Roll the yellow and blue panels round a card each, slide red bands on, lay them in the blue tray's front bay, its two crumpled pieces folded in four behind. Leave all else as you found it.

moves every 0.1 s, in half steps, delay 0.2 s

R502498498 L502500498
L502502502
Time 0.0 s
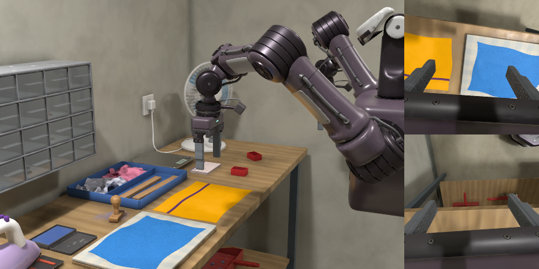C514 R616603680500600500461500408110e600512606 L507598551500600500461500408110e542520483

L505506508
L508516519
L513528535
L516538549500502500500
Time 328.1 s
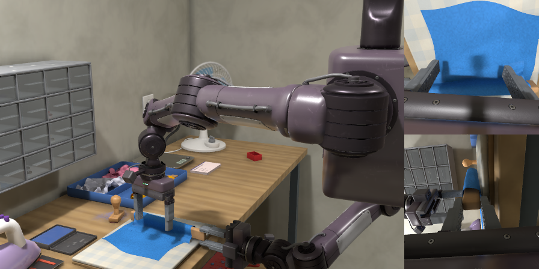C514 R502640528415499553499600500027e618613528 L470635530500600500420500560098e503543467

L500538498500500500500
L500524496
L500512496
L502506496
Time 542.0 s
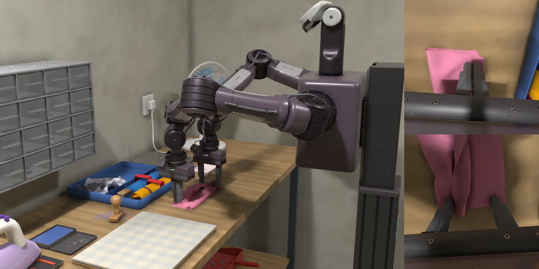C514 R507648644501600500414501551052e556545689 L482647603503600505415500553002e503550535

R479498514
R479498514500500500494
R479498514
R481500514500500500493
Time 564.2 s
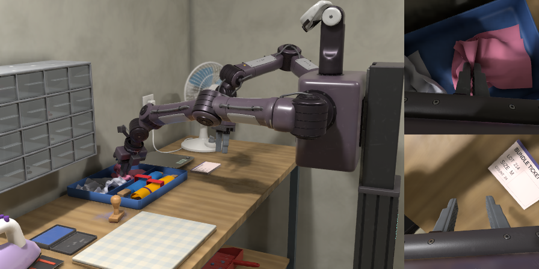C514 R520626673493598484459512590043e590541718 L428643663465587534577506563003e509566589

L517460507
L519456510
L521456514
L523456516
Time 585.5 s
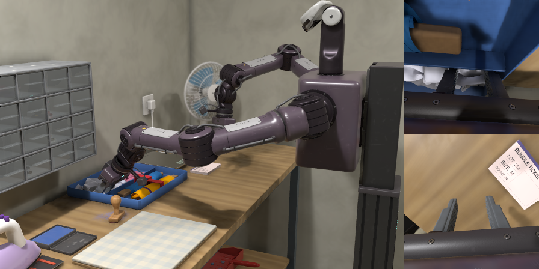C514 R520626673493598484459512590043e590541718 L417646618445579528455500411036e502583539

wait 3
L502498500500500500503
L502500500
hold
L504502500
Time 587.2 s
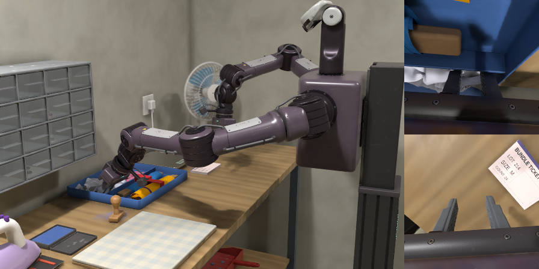C514 R520626673493598484459512590043e590541718 L417647618445579528455500411021e502583539

hold
L502502498500500498495
hold
L502502498500500500497
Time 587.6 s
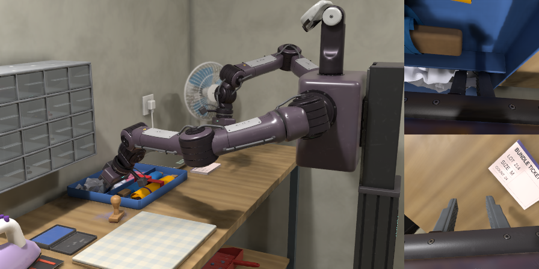C514 R520626673493598484459512590043e590541718 L417647618445578528455500411007e502583539

hold
hold
hold
L502502500500500500497
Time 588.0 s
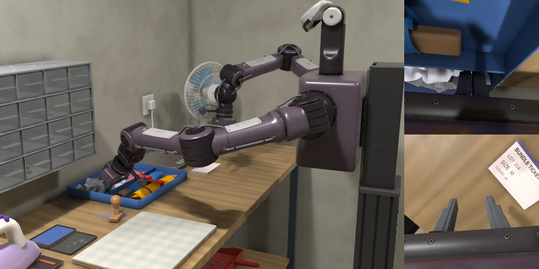C514 R520626673493598484459512590043e590541718 L417647618445579528455500411002e502583539

hold
hold
R502500498500502502500 L508494497498500498504
R501500494500504502500 L514484495
R501498488500506504500 L521464492
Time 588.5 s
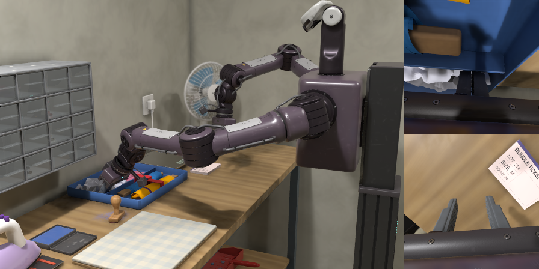C514 R520626673492598484459512590043e590541718 L417647618445579528455500410002e502583539

R500498482502508506500 L531452491
R500498476503510508500 L537446489
R498498472501512512500 L536444493
R497500470501514512500 L533446505
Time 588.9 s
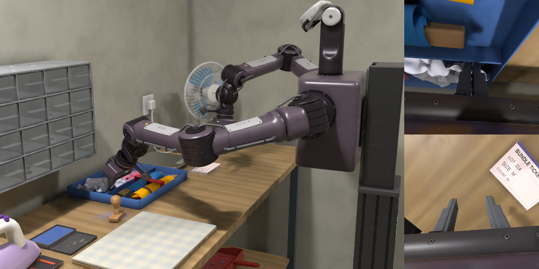C514 R520626670488598485463509593043e590541718 L422639616445579527455500411002e502581533

R497500470503516512500 L532446517498500498500
R495500470503516512500 L530446526
R497500470501514512500 L528446526500500496500e490474527
R499500470501514512500 L530446528500500496500
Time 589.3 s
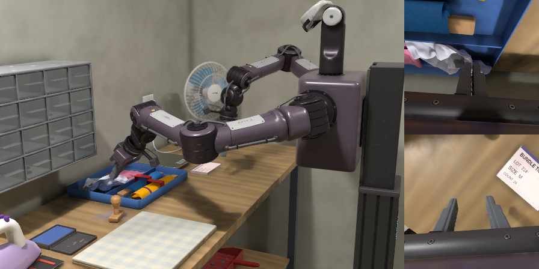C514 R519626663478597489473505596043e588542718 L429627618446579527455500411002e501577534

R499498470503514512500 L530446528498500498500
R497498470503516512500 L526444524498500498500
R497500470501516510500e472490482 L521442516498500496500e494460529
R497500468501514510500 L519440510498500494500e498442524
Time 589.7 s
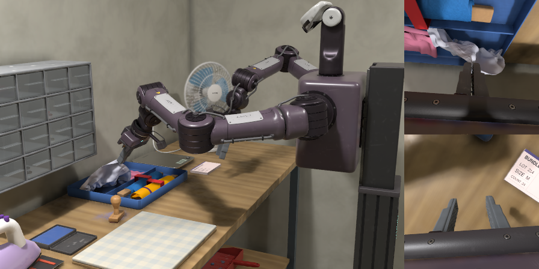C514 R518626657469595493484502599043e585541716 L435616624447581526455500411002e500571539

R497498470503514512500 L517436507e498434522
R499498470503514512500 L516436505498500496500e504436518
R499498470503514512500 L514434503498500494500e508432519
R499500470503516512500 L514436503498500494500e510434523
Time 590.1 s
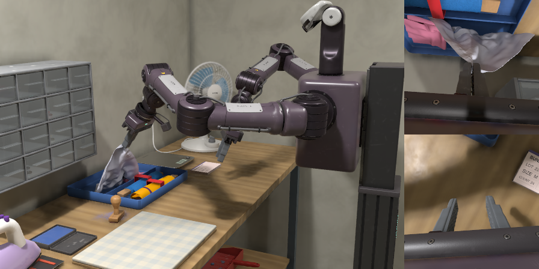C514 R517626650461592499495499600043e578539711 L438603627450583525455500411002e500558543

R499498470503516512500 L514434505498500494500e514436525
R499498470501514512500 L516436505498500494500e516436527
R497498470501514512500 L518436504498500494500e520436524
R497498470503516512500 L526442502496500494500e522440524
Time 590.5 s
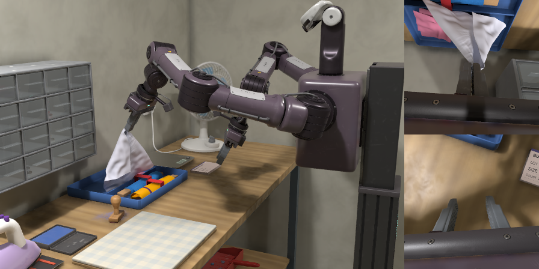C514 R516626644453588505507498600043e570537703 L441589627454585523455500411002e503543547

R499498470503516512500e463480439 L536452497493500491500e528442524
R499498470503514512500e472468432 L549464492493500485500e532438519
R499498470503514512500e476464426 L563472487490500481500e538436519
R501498470503516512500e479466419 L569476484488500481500e542438519
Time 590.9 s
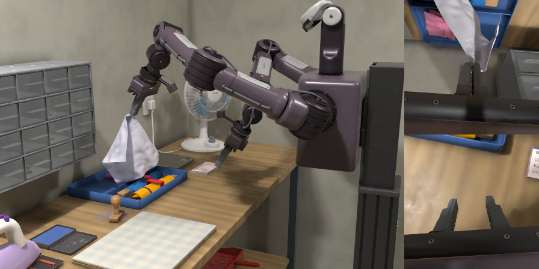C514 R515626637446583513519497598043e562532689 L447577627459589520455500411002e509529550

R502498472501516512500e483470417 L567478486488500479500e542444523
R500498472501514512500e489472417 L567486486490500477500e538454525
R500498472503514510500e493478416 L567500486488500475500e534464525
R500498474503514510500e492492424 L565516484486500473500e526476528
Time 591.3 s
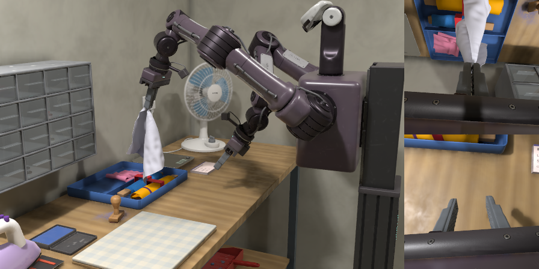C514 R515626631441578520530498595043e559525670 L461572624474596513455500410002e518516553

R500498476501514512500 L563526485486500473500e521484530
R500500478501512510500 L563532487486500473500e516488529
R500498482502510506500e484522471 L559530487488500473500e514490529
R501498490500506504500e483524491 L545520490490500481500e512494525
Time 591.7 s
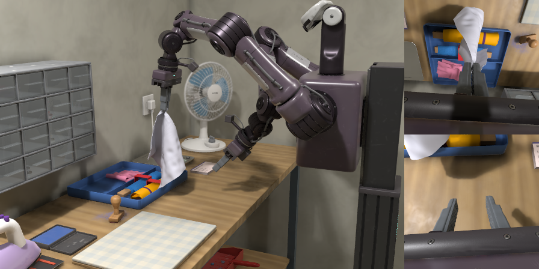C514 R515626625437573528540499592043e557524655 L475577621493600503456500410002e524512558

R502500496500504504500e488520501 L530512493493500489500e508498519
R504498498 L516506497498500494500e503500514
Le501500506
L504498500500500500500
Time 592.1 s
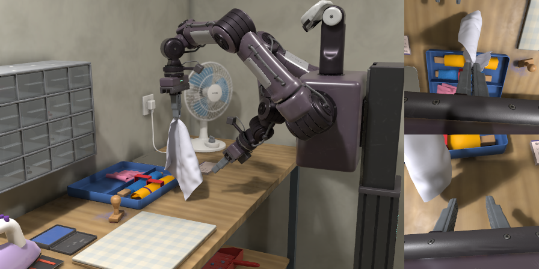C514 R514626623437571531544500590043e554528654 L483581619506600497456500410002e526510561

hold
hold
hold
R502500504 L502500502
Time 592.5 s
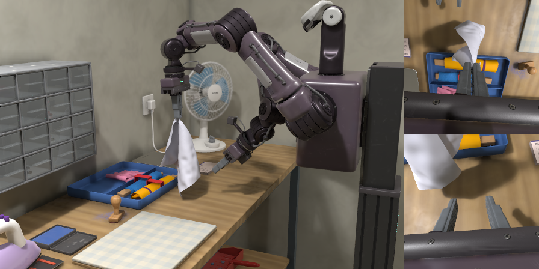C514 R514626622436570531544500590043e554528653 L483581619507600497456500410002e526510561

hold
L504500502
hold
hold
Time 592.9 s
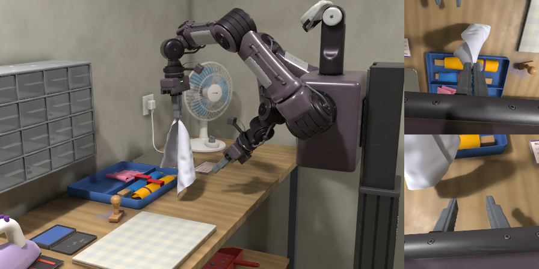C514 R514626623436571531544500590043e554528654 L483581619507600497456500410002e526510561

hold
hold
hold
hold
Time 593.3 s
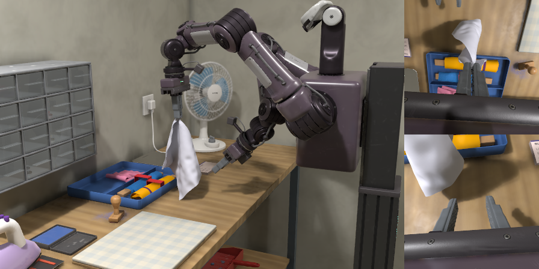C514 R514626623436571531544500590043e554528654 L483581619507600497456500410002e526510561

hold
hold
hold
hold
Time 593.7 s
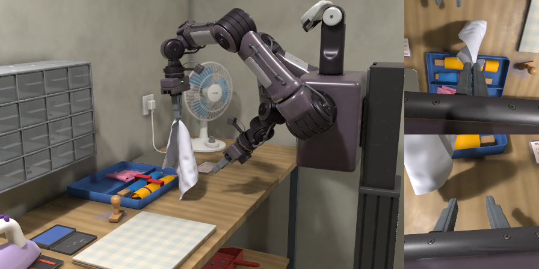C514 R514626623436571531544500590043e554528654 L483581619507600497456500410002e526510561

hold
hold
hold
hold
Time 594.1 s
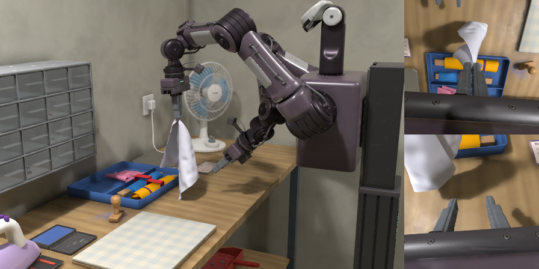C514 R514626623436571531544500590043e554528654 L483581619507600497456500410002e526510561

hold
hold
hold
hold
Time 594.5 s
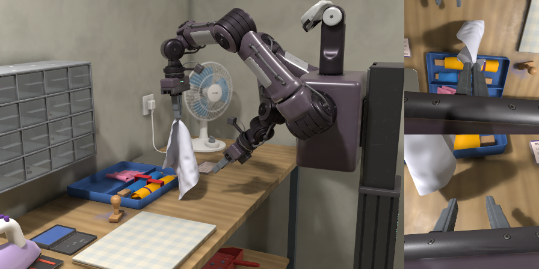C514 R514626623436571531544500590043e554528654 L483581619507600497456500410002e526510561

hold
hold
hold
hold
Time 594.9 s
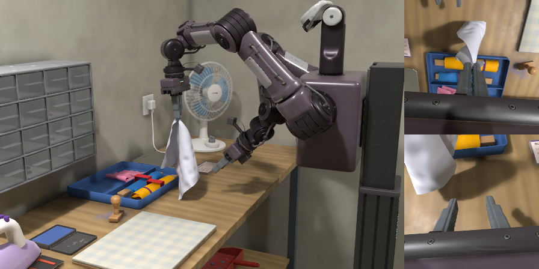C514 R514626623436571531544500590043e554528654 L483581619507600497456500410002e526510561

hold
R502498504494502501500
R504498506488506499500e510486519 L502500500500502500500
R505498508480510500500e516476527 L502500500500504500500e507496507
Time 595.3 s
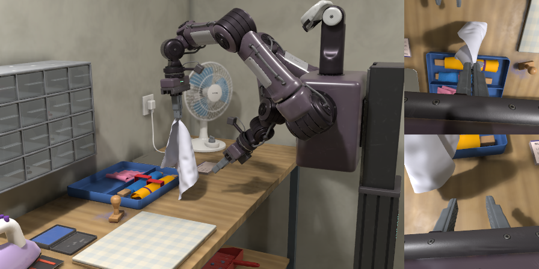C514 R514626623437571531545501589043e554528655 L483581619507600497456500410002e526510561

R505498510474514500500e519474541 L504498500500504500500e511492509
R507498511468516499500e517484557 L506498501500506500500e511492509
R507496511468516501500 L504498502500508502500e509494507
R505498512468516501500 L502498502500508502500
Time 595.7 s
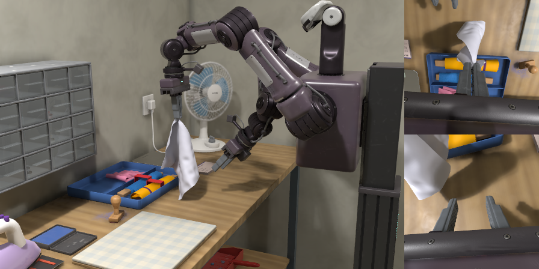C514 R515626625440577523553517583043e558523663 L483581619507600496452500412002e528509561

R505498510468516499500 L502500500500510500500
R505496510468516499500 L502500498500512500500
R507498509468514501500 L504498498500512500500
R505496510468514501500 L504498500500512500500
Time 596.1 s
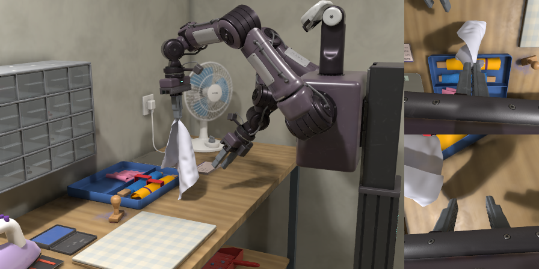C514 R516625627442581511563536569043e561525678 L483581619506600496446500416002e529508561

R505496510468516501500 L504498500500512500500
R505496510468516499500 L502498500500512500500
R503496510468516499497 L502500498500512500500
R505496510468516501500 L502500498500512500500
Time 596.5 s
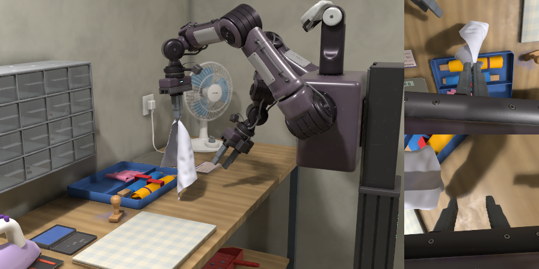C514 R516625629443582497570551550043e567529693 L483581619506600496438500421002e530507562

R505494510468516501500e541530563 L502498498500512500500
R505494510468516499500e545530558 L502498498500512500500
R503494508468516499500e547534558 L502498498500512500500
R501496506468514497500e547538552 L504500498500512500500
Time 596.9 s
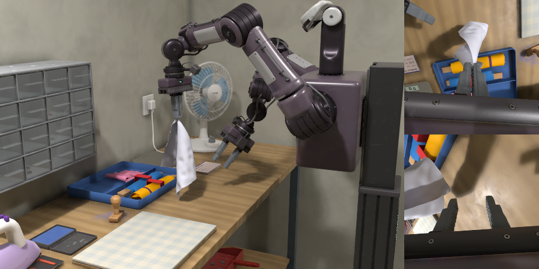C514 R517624632442580484575560527040e576536707 L483581618506600495431500427002e530507562

R496498504469512495500 L502500498500512502500
R492500501469508489500 L502500498500512502500
R488500499469504485500 L502498496500512500500
R484500499468504483500 L502498496500512500500
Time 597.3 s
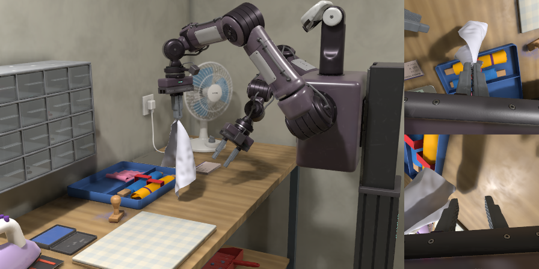C514 R516624633444577470580560505040e585543717 L483581619504600495425500434002e531506562

R484500497468504481500 L502498498500512500500
R486500497470502482500e511522511 L502500498500512500500
R486500497470502482497 L502500498500512500500
R486500497468504483500 L502500496500512500500
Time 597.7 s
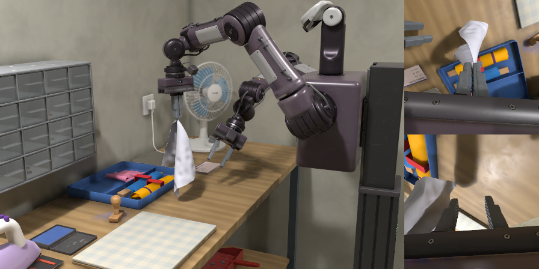C514 R512624633454576454587547490040e589550721 L483581618504600494419500441002e532506563

R486498497468504483500 L502498496500512500500
R486496497470504480500 L502498498500512500500
R484498497470504480500 L502500498500510500500
R484498497468504483500 L500500496500510500500
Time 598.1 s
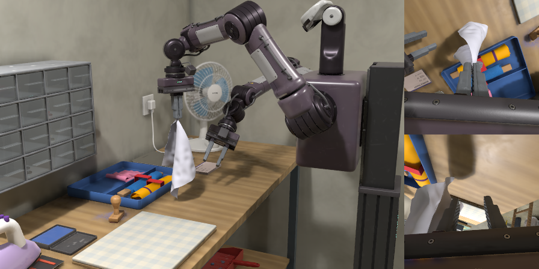C514 R508624633463569438593531478037e590555723 L483581618504600493414500449002e533505563

R484496497468504483500 L500498496500508500500
R486496499470504482500 L502498498500506500500
R486498499473504484500 L502500498500504500500
R490498499479504488500 L502500498500504500500
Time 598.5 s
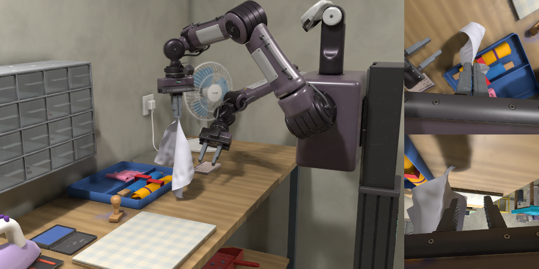C514 R505624633470557424595511471037e590562723 L482581618504600493411500454002e533505563

R494498497485502491500
Re492500499
R500498498 Le502502506
R502498498500500500500
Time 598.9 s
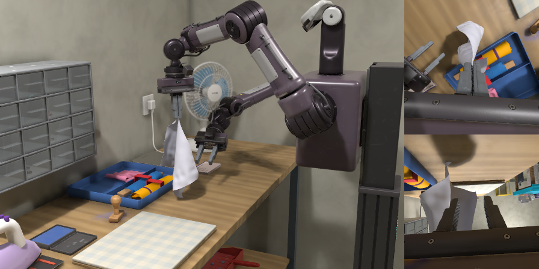C514 R503624633472550418595501468037e589565723 L482581618503600493411500455002e533505563

hold
hold
hold
R500500496 L501498494
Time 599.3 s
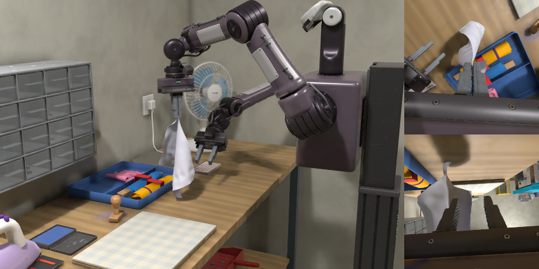C514 R503623633472550418595500468037e589565723 L482581618503600493411500455002e534505563

R499500494
hold
hold
hold
